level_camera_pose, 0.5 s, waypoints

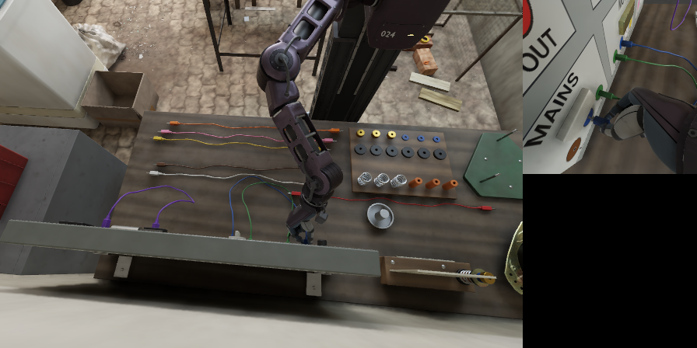R 102 671 71, 37 69 -62, -87 50 4, 0, tips 14 31 105, 14 51 106, 6 38 52, -8 36 47, -18 36 43. Base. Camera 739, -2 93 36, 100 3 0
R525668268537569438413550504000t500500500i500500500m500500500r500500500l500500500 B500500500

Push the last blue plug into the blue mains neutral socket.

R526667265537569438413550504000t502512496i502487496
